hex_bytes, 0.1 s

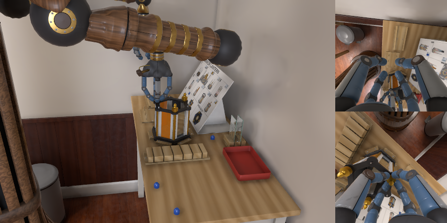R -35 512 1192, 1 100 0, -9 0 100, 18, tips 0 -19 178, 19 -3 178, 4 19 178, -19 4 179. L -113 393 1471, 1 100 0, 49 0 87, 39, tips 0 29 179, 29 0 179, 0 -29 179, -29 0 178. Camera 694, 1 44 90, 100 -3 0

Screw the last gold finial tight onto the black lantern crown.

8048007FA800800800F9B7F37808408D97AA8808548DA88071883D880800800800800800800CCD800800800800800800800800800800800800
